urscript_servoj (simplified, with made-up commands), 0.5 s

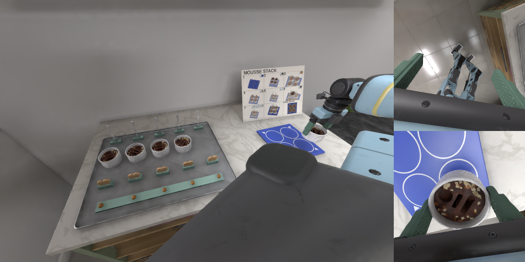R joints 94 114 -90 78 99 -77 -7, 170 -773 109, 0 -1 -100, -49 -87 1, 83. L joints 144 74 -86 129 121 -111 90, 303 332 335, -1 0 -100, 49 -87 -1, 110. Torso joints 454. Base. Head -39 42. Camera 149 -54 537, 57 -47 -67, -64 -77 0
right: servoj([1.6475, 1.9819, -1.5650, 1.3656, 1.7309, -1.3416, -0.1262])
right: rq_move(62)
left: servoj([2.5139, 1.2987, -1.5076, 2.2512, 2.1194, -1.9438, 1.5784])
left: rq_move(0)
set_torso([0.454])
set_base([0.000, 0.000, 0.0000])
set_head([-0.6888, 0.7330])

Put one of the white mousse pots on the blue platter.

right: servoj([1.6441, 1.9711, -1.5890, 1.3622, 1.7299, -1.3157, -0.1265])
right: rq_move(83)
left: servoj([2.5130, 1.2982, -1.5083, 2.2508, 2.1185, -1.9437, 1.5779])
